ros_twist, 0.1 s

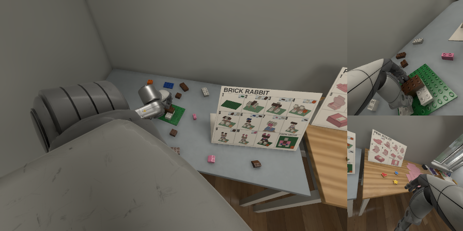R 588 -382 355, 0 0 -100, 100 -2 0, 104, tips 9 -10 133, 25 112 135, 7 113 135, -11 113 131. L 380 543 47, 1 0 -100, -87 -49 -1, 42, tips 14 -22 134, 25 -80 135, 7 -80 135, -11 -44 71. Base. Head 55 55. Camera 95 59 767, 33 47 -82, 82 -57 0

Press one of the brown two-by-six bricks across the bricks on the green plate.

right_twist: {linear: {x: 0.000, y: 0.000, z: 0.000}, angular: {x: 0.00, y: 0.00, z: 0.00}}
right_gripper: {position: 0.104}
right_thumb: {thumb_x: 0.000, thumb_y: 0.000, thumb_z: 0.000}
right_index: {index_x: 0.000, index_y: 0.000, index_z: 0.000}
right_middle: {middle_x: 0.000, middle_y: 0.000, middle_z: 0.000}
right_ring: {ring_x: 0.000, ring_y: 0.000, ring_z: 0.000}
left_twist: {linear: {x: 0.004, y: 0.001, z: 0.037}, angular: {x: 0.00, y: 0.00, z: 0.00}}
left_gripper: {position: 0.042}
left_thumb: {thumb_x: 0.000, thumb_y: 0.000, thumb_z: 0.000}
left_index: {index_x: 0.000, index_y: 0.000, index_z: 0.000}
left_middle: {middle_x: 0.000, middle_y: 0.000, middle_z: 0.000}
left_ring: {ring_x: 0.000, ring_y: 0.000, ring_z: 0.000}
cmd_vel: {linear: {x: 0.000, y: 0.000}, angular: {z: 0.00}}
head: {pan: 0.00, tilt: 0.00}
